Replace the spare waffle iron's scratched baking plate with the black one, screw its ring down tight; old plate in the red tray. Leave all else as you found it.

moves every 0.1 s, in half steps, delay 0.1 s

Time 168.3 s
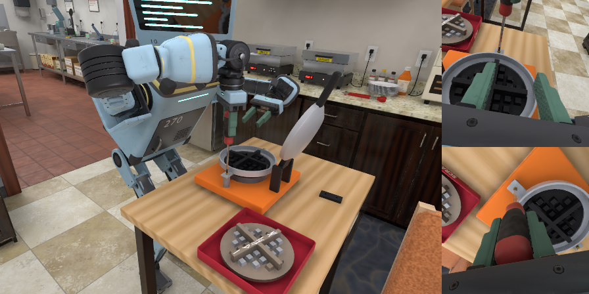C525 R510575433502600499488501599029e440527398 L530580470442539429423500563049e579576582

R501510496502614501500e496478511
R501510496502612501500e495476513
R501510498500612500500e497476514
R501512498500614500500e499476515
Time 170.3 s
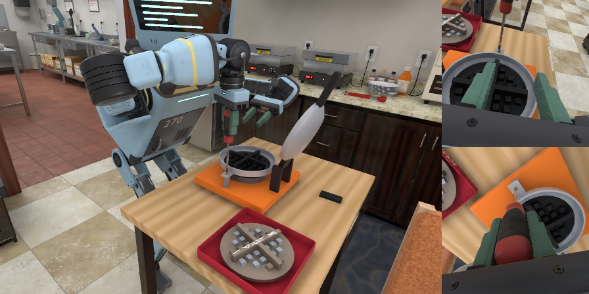C525 R510574432502600501440500580029e441532396 L530580470442539429423500563049e579576582

R499500502500382500500
R498500499500382500500
R500500500498382499500e510522495
R500500500498382499500
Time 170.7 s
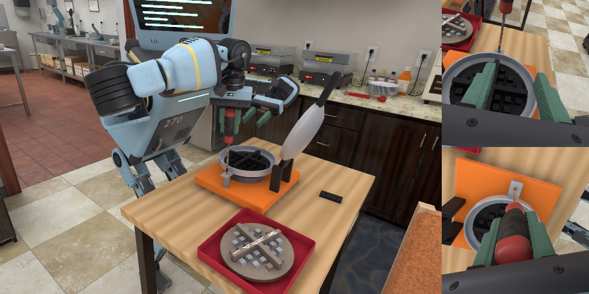C525 R510574433501600502400501504029e444538395 L530580470442539429423500563049e579576582

R500500500498382499500e511518498
R500500500500382500500
R500500500500382500500e513514501
R500500500498382499500
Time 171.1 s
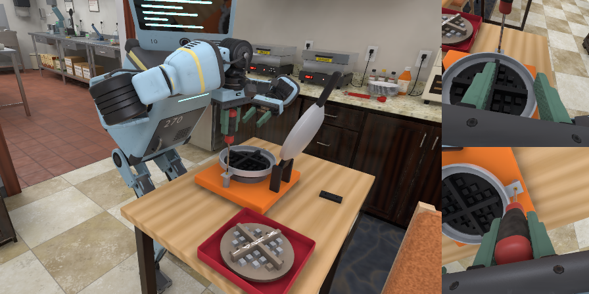C525 R510574433499600502443501418029e447543395 L530580470442539429423500563049e579576582

R500500500498380499500
R500500500499382502500e515516501
R501500498499414502500
R500500500500460500500
